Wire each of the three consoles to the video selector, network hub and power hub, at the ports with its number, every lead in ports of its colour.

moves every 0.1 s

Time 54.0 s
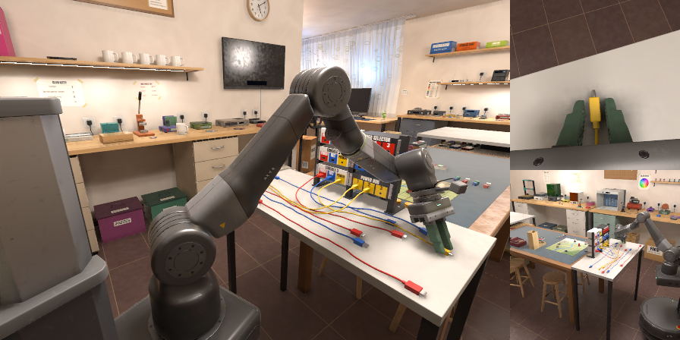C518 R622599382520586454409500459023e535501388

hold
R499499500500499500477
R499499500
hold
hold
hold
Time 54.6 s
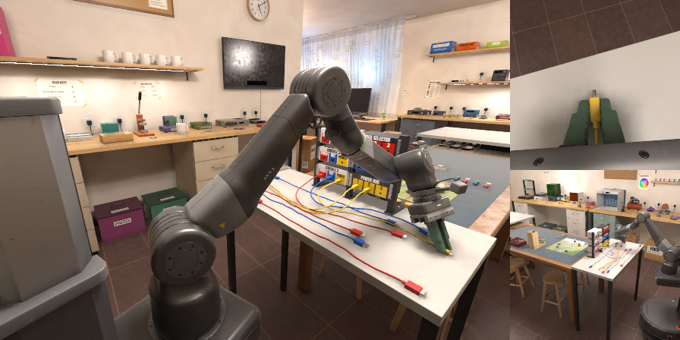C518 R623600382521586454409500458011e535501388

hold
hold
hold
R495488507500495499500
R491478515500488499500
R488476520500480500500
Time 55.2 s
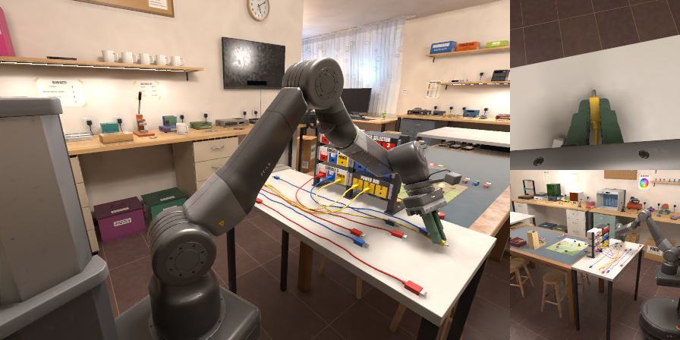C518 R620594387527586457415500447011e531497388

R487481522500474500500
R486484525500471500500
R485486527501471500500
R485489528501471500500
R484490529500471500500
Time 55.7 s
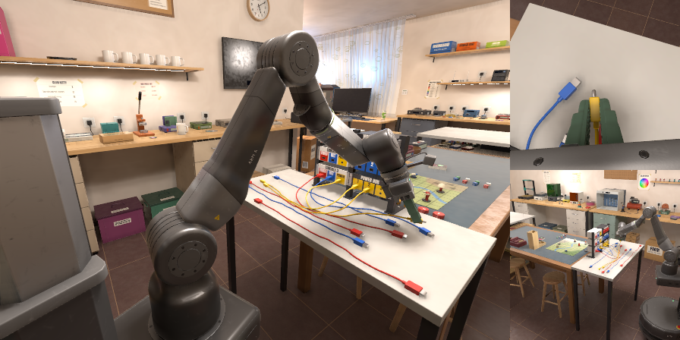C518 R613587401545586478456500410011e517486387

R484492530500471500500
R484493530500471500500
R485495530500471500500
R485496531501471500500
R485497532501471500500
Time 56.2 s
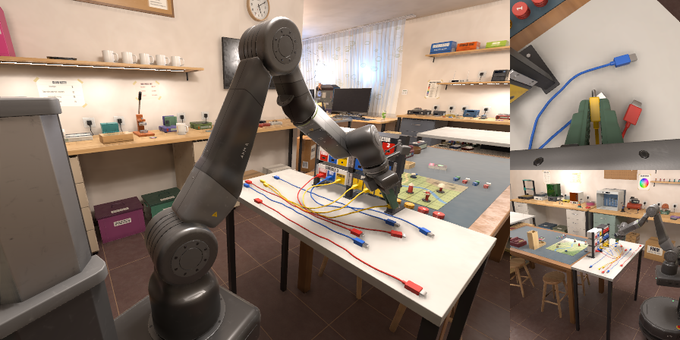C518 R605584418550586506511500401011e507480385

R486497533500471500500
R489500534500471500500
R492501533500472500500
R496502528500478500500
R499503521500484500500
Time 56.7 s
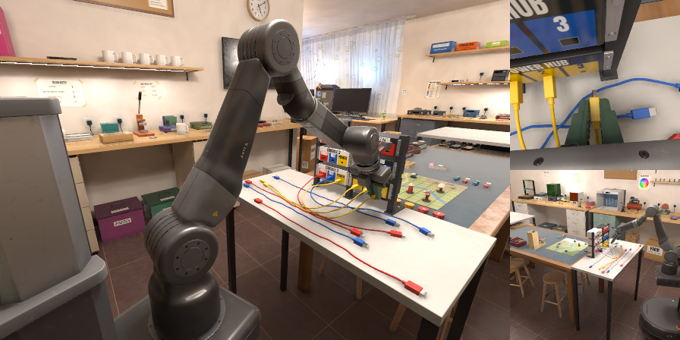C518 R601585436542586528556500417011e507481387

R500501511500491500500
R500499503
hold
hold
R504500503
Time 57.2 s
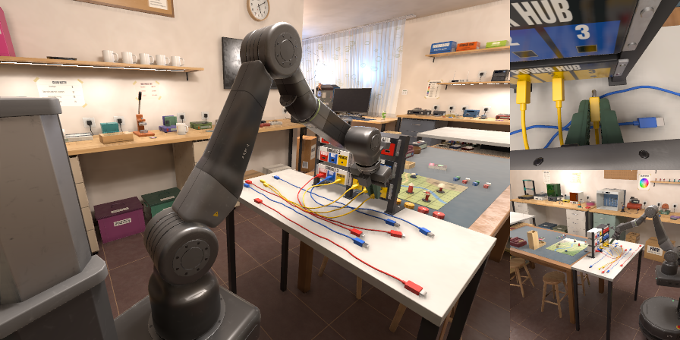C518 R602585438540586531560500420011e508482388

R509500506499501500500
R510500507
R509499507
R509499507
R512499509
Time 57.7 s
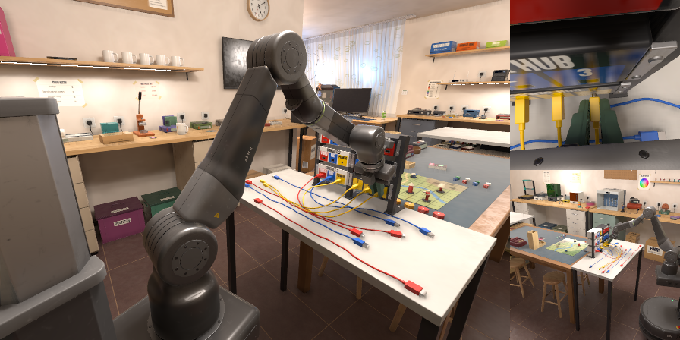C518 R607585441540587529559500419011e512485391

R511500507
hold
R504500503
R501500500
R500500500
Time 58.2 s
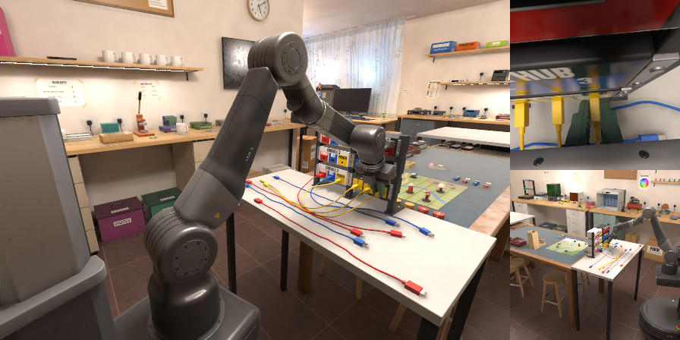C518 R607585442540587529559500420011e512485392

hold
hold
R499499500500500500500
hold
hold
hold
R500499499500500500515
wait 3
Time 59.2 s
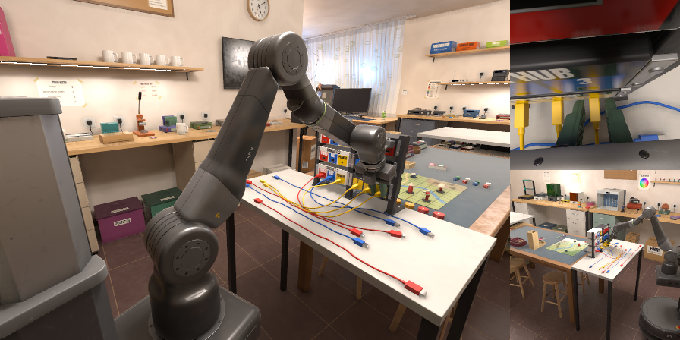C518 R607585442540587529559500419026e512485391

hold
hold
R498498499500502499500
R496494497501507499500
R494490494501514499500
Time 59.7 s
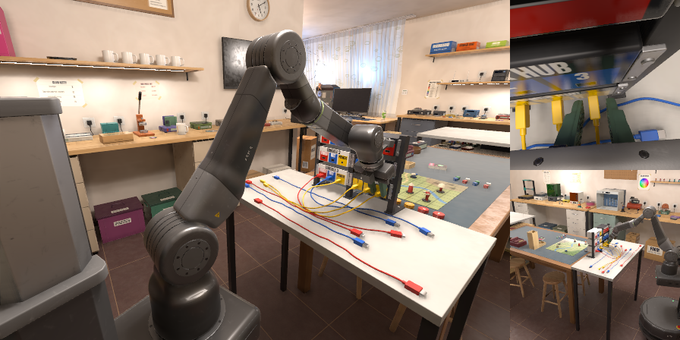C518 R606584441543586527553500415026e511484391

R494489492500522500500
R494490491500527500500
R494491491500529500500
R494490490500530500500
R494490489500530500500
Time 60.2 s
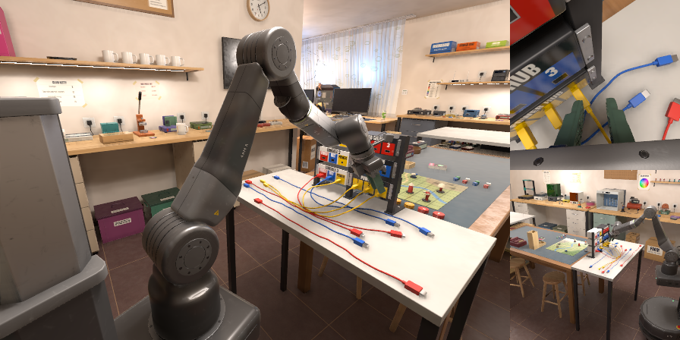C518 R603579436550587501503500400026e506483393

R494491487500530500500
R496495486500530500500
R498499486500530500500
R500505488500529500500
R500509490500529499500
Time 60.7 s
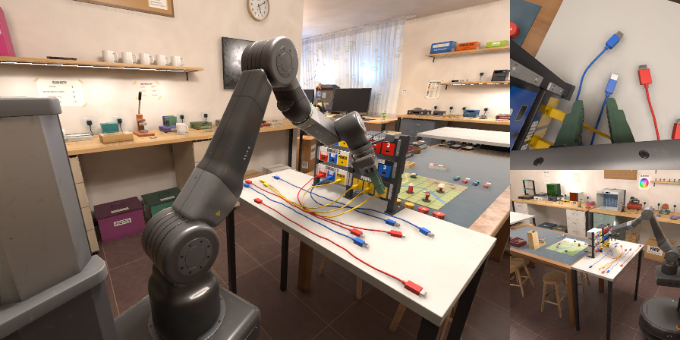C518 R602578429543587474449500414026e508486398

R500511491500530499500
R500510492500527500500
R499511493500520500500
R498509494500513500500
R498504496
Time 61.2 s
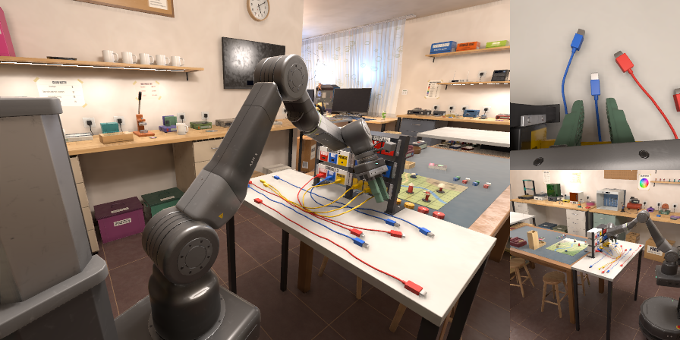C518 R602584425530586459420500440026e515493404

R499500499
hold
hold
R504510494503497502500
R508522488505494503500
R509527485506493504500
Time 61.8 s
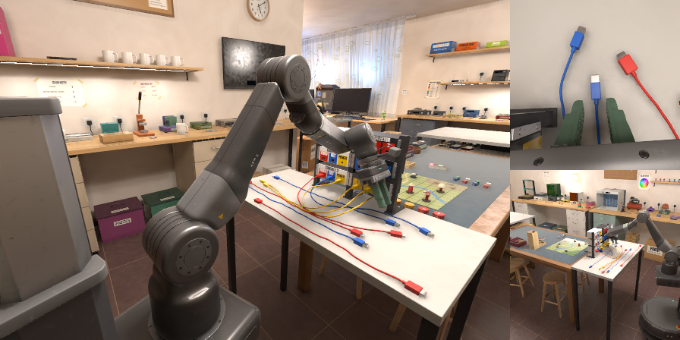C518 R604589423529589464423500437026e517494402

R508525488505494504500
R506520491503496503500
R504514495
R501506498
R499501499
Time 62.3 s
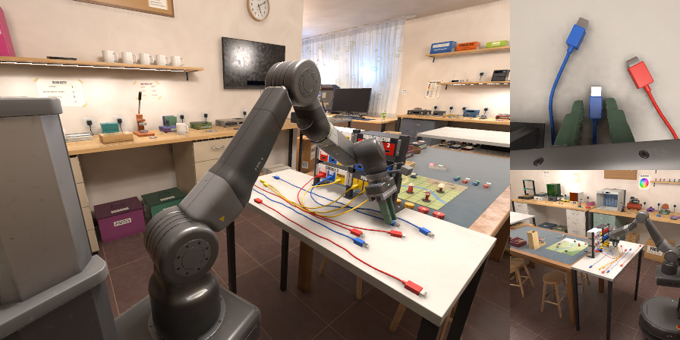C518 R607599419527591470427500432026e522496401

hold
hold
R499499500500500500474
hold
hold
hold
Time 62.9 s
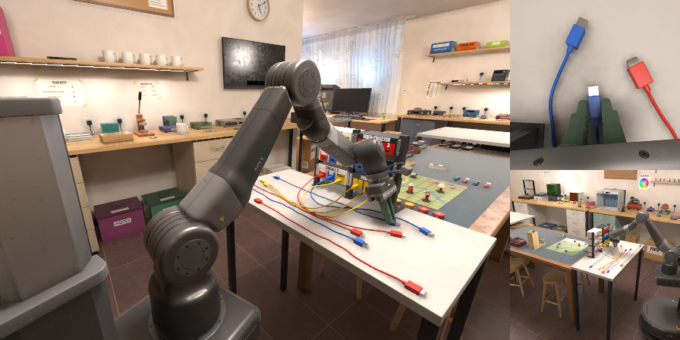C518 R607599418527591470427500432014e522496400

hold
hold
hold
hold
R498487499500495499500
R496474499500489499500
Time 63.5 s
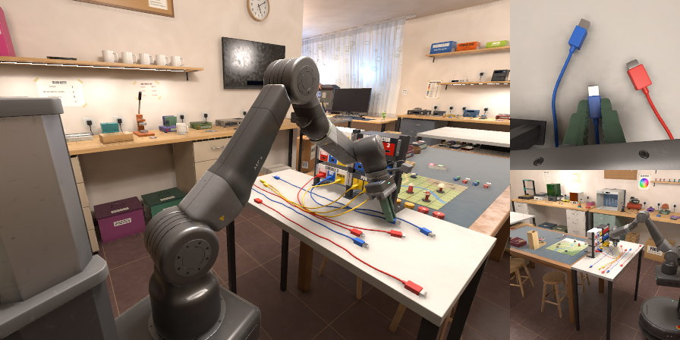C518 R607595418530591472431500428014e521495400

R494468501500481500500
R493470504500475500500
R490472507500473500500
R488473509500473500500
R487475512500473500500
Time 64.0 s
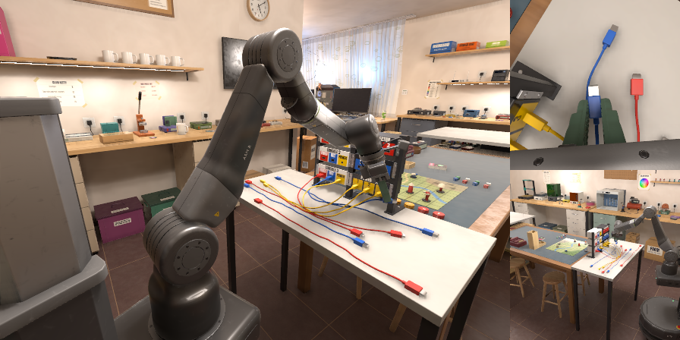C518 R602580422539591489472500404014e509483391

R486476514500473500500
R485477516500473500500
R485478518500473500500
R485481520500473501500
R485483523500472501500
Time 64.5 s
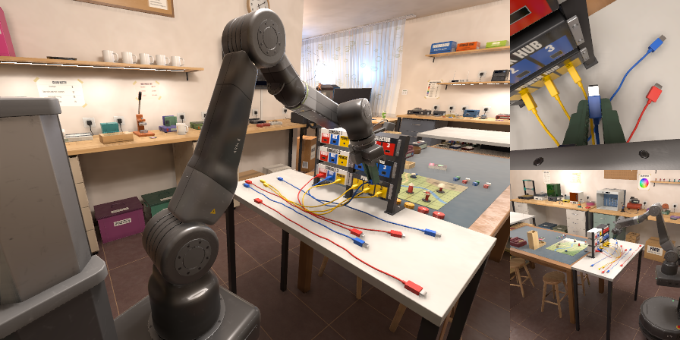C518 R595569432539592510524500403014e499477385

R488486526500472500500
R492490527500474500500
R499496525500479500500
R503500520500485500500
R503501511
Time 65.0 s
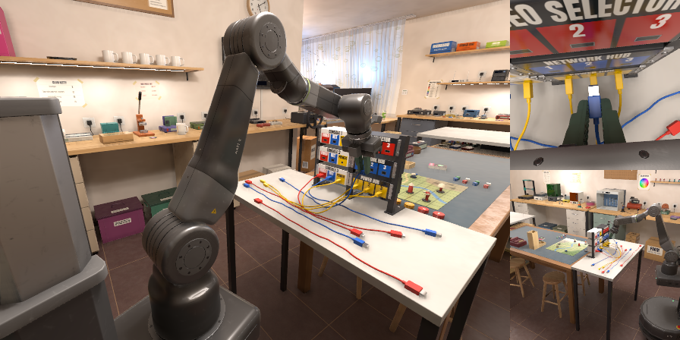C518 R593566445532592524559500419014e500478387

R500499502501498500500
hold
hold
R506500504499500500500
R512500508
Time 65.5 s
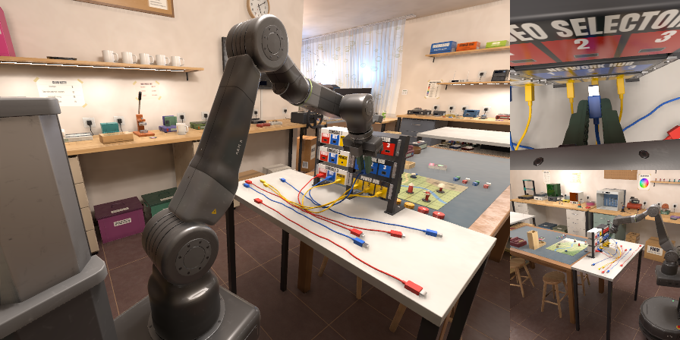C518 R595566447532592524560500420014e501479388

R512501509
R509499507500501499500
R510498507
R513500509
R511500508
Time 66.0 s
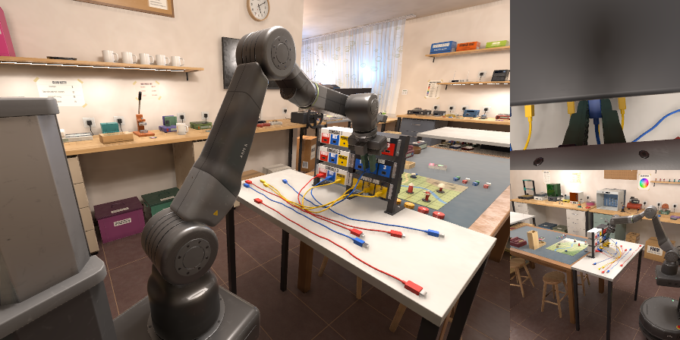C518 R600566450531592522559500419014e506482393

hold
R504500503
R501500501
R500500500
hold
